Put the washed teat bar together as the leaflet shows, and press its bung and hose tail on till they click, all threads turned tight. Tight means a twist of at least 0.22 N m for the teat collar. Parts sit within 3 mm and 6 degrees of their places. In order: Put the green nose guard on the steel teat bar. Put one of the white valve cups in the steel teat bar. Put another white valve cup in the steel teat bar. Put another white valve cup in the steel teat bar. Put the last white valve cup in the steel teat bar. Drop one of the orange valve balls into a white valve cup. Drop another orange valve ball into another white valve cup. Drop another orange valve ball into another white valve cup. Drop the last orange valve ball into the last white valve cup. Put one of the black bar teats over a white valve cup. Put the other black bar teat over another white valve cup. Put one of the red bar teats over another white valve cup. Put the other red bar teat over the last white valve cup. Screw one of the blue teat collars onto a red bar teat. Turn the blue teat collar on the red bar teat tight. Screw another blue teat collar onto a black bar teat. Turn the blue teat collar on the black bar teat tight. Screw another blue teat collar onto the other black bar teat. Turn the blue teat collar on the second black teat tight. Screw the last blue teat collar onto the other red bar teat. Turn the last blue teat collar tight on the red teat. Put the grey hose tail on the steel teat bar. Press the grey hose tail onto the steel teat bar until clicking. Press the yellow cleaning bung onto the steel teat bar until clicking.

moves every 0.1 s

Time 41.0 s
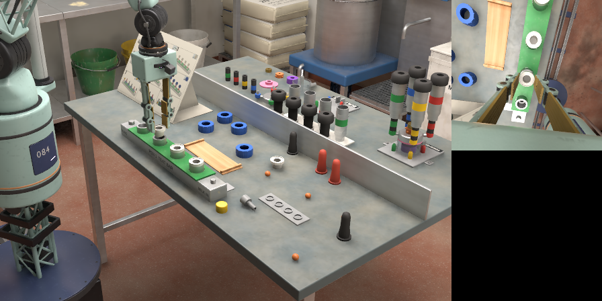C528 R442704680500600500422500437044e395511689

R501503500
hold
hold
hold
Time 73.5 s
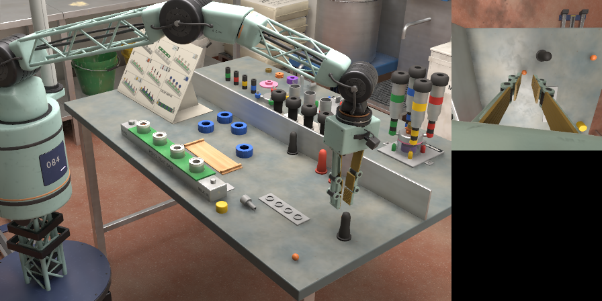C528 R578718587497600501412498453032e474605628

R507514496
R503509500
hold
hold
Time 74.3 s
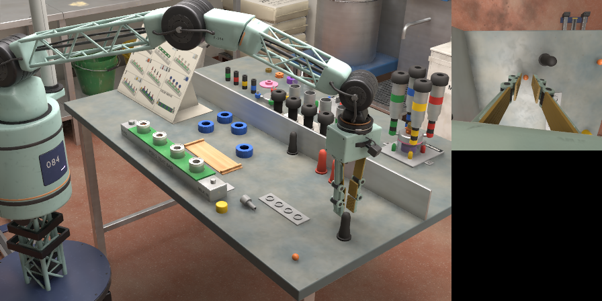C528 R580723586500600500412500453032e474608628

R502516502
R501510501500501499500
R500505500
hold
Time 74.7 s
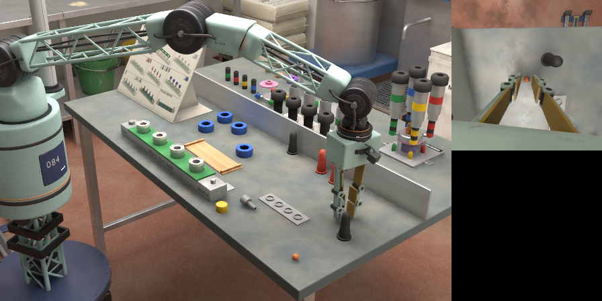C528 R580728586500600500412500453032e475610628

hold
R500499500500500500482
hold
hold
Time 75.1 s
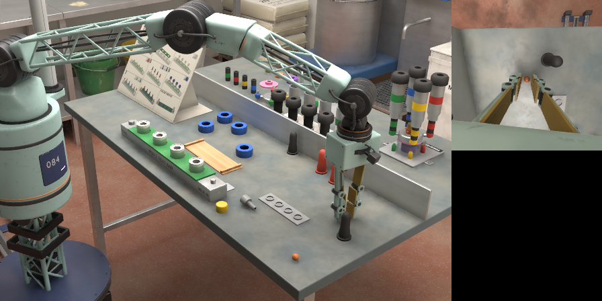C528 R580728586500600500412500453022e475610628

hold
hold
hold
R500495500
R498488501
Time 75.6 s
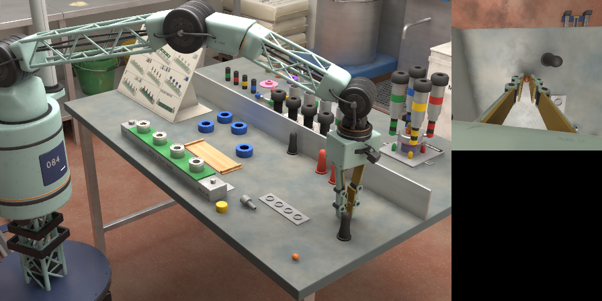C528 R580727586500600500412500453017e475609628

R487478506
R475471511
R465471516500499500500
R460479518
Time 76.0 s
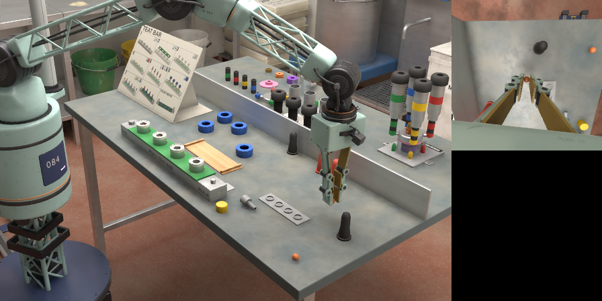C528 R569716592501600500412501453017e468588631

R456485521
R450485523
R446486526
R442488527
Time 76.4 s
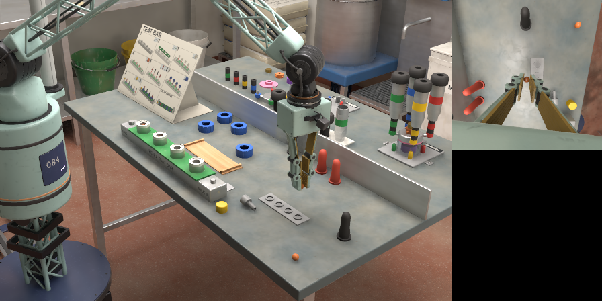C528 R547710602503600499412502453017e456563637

R440489528
R440489528501499503500
R441488528
R441489528
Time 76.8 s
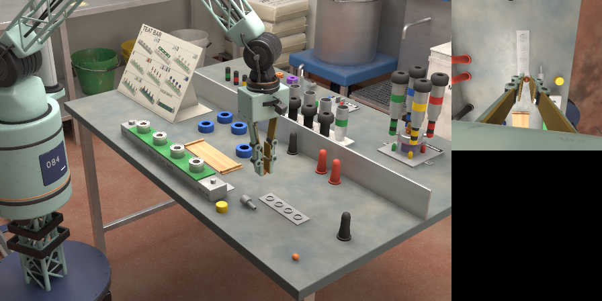C528 R521706614503600499412502452017e441542644

R440489528
R440490528
R441490528501499503500
R441492528
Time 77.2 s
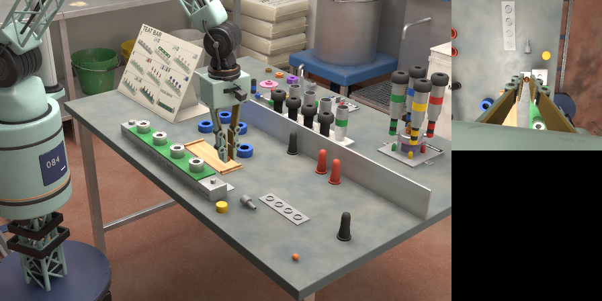C528 R495701626503600498413502451017e426526651

R442495527502499503500
R450501523
R461508518502499504500
R478517511
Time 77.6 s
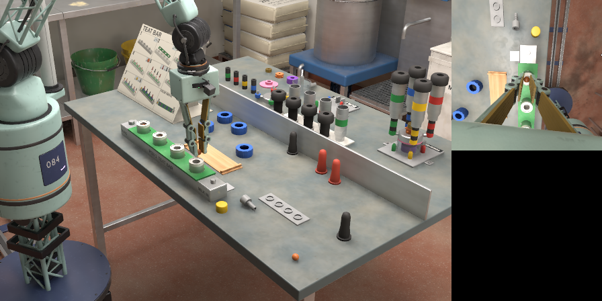C528 R475703635502600499413502450017e415518656

R493522503501500503500
R500518500
R500509500
hold
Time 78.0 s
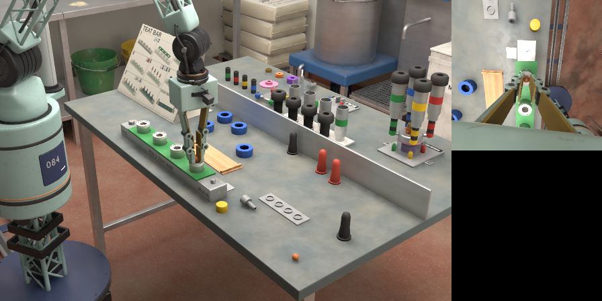C528 R475709635500600500413500450017e420521654

R501501499
hold
hold
R501500500500500500511
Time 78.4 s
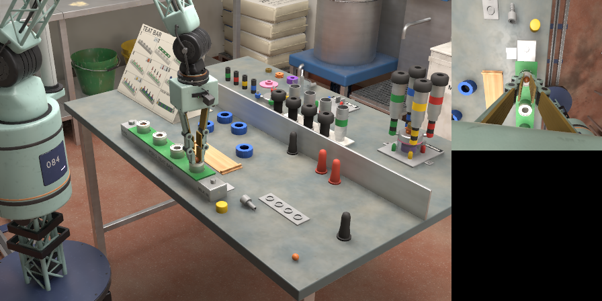C528 R475709635500600500413500450017e420521654

hold
hold
hold
hold
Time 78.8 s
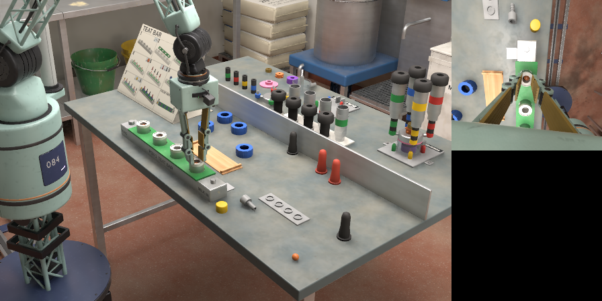C528 R475709635500600500413500450028e420522654

hold
R500494500
R502489497500500500504
R510485485500502500500
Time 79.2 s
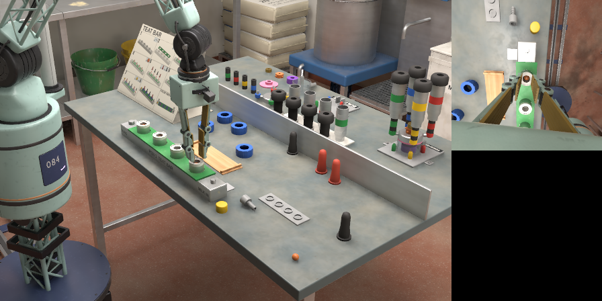C528 R476705634500600500413500450028e419520655

R520488471500504500500
R531493457500505500500
R538498448500505500500
R540503444500506500500
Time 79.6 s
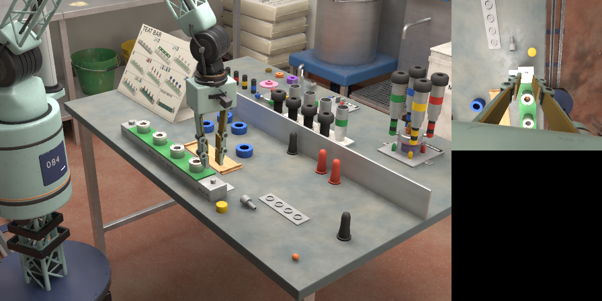C528 R489703615499600501410500457032e422525646

R539505443499506499500
R540506443498505499500
R540506443498504499500
R540507443498504498500
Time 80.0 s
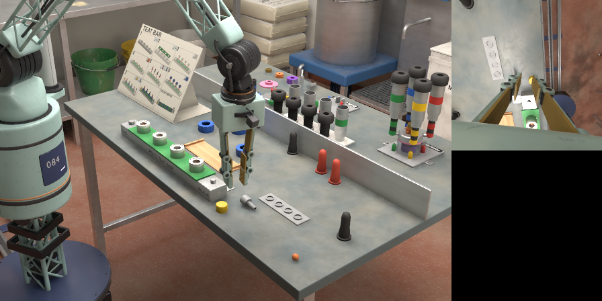C528 R507705591498600502407499464032e431538632

R541507443498504498500
R541507443497504498500
R541508444497504498500
R540508443498504498500
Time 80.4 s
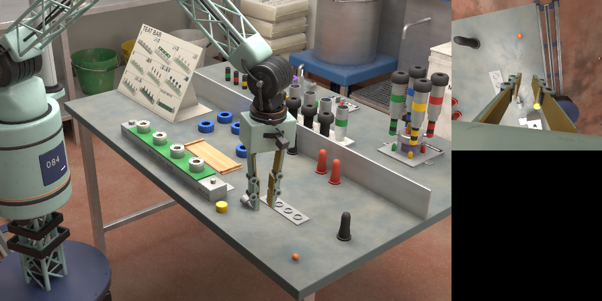C528 R524707567498600502405499470032e441555619

R540511444498503497500
R538517448497503497500
R534523453
R525528467498501498500
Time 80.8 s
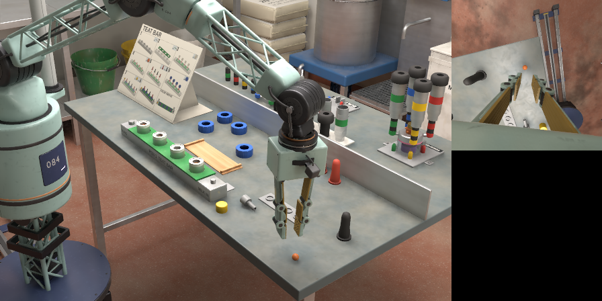C528 R539714546498600502404499473032e450579606

R513529482498501498500
R505521493
R502512498
R501504500
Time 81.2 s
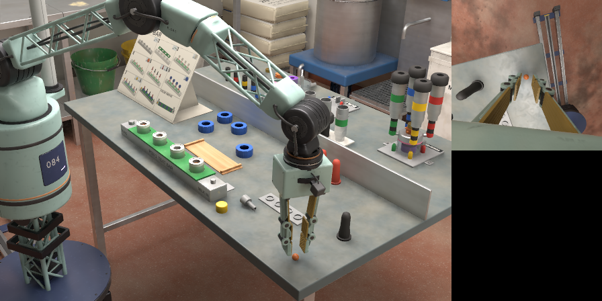C528 R541722542499600501403499474032e453589602

hold
hold
R500500500
R500502500
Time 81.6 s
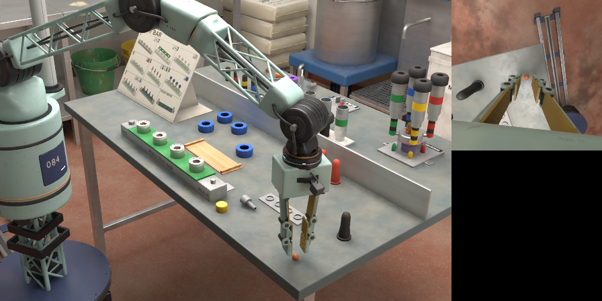C528 R541722543500600500404500474032e453588603

R500507501
R500513501
R500515501
R500512500
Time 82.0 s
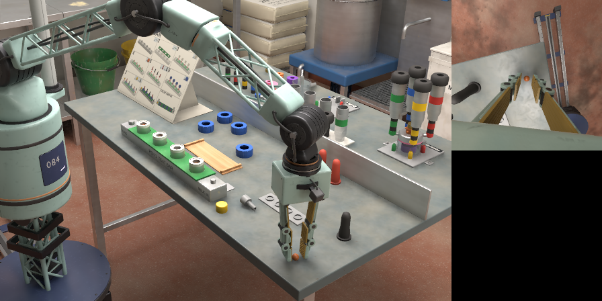C528 R541727543500600500404500474032e454590602

R500506500
hold
hold
R500500500500500500482
hold
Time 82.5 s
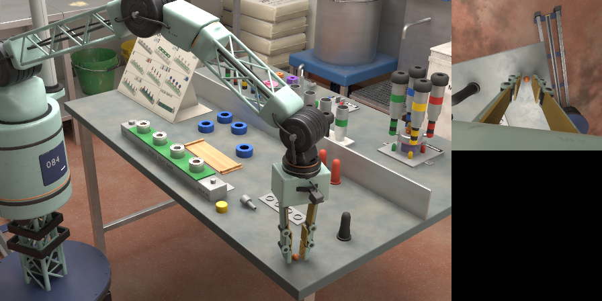C528 R541728543500600500404500474032e454591602

hold
hold
hold
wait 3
R500495500
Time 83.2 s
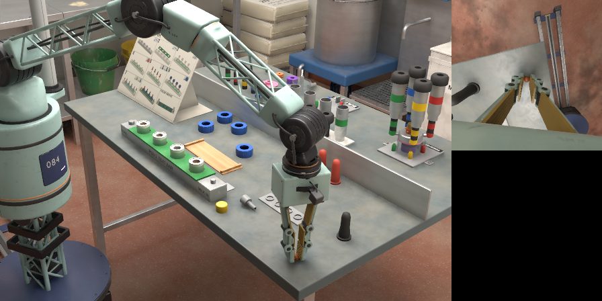C528 R541728543500600500404500474017e454591602

R499488502
R492478511
R484471523500499500500
R474471536500498500500
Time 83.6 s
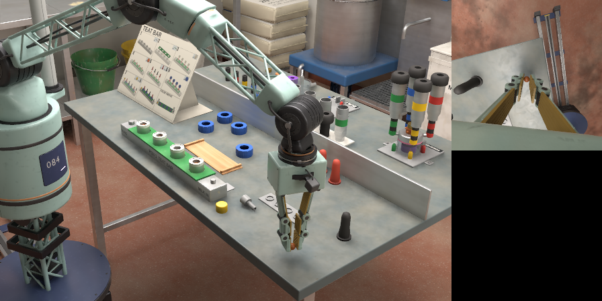C528 R538720548500600500404500473017e451580606

R467477546500497500500
R463484552500497501500
R462487554501497502500
R462490554502497502500
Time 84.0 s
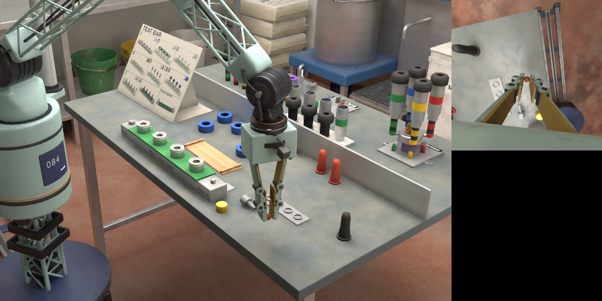C528 R523712568502600498405501469017e441556619

R462491553502497502500
R463490553502496503500
R463491553502496503500
R462491554502496503500
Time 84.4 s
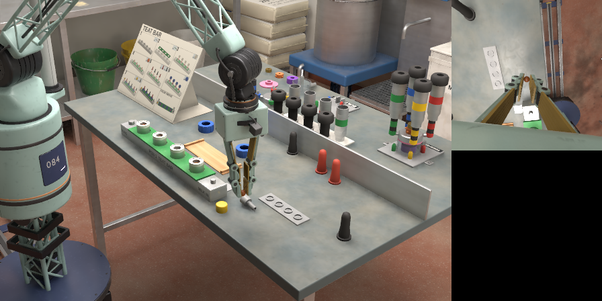C528 R507708591502600498407501464017e432539632

R462492554502495502500
R463492553502495502500
R462491553502495503500
R462491553502494503500
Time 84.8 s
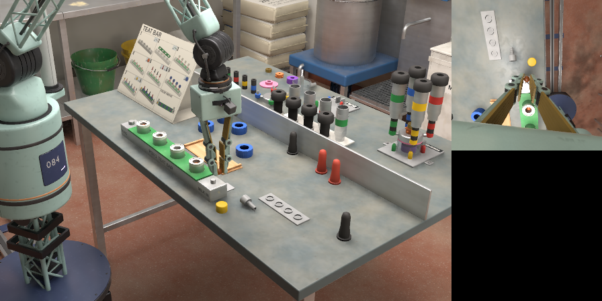C528 R490705614502600498409501458017e423526645

R463492553502494503500
R463492553502494502500
R463492554502493502500
R462494554503493502500
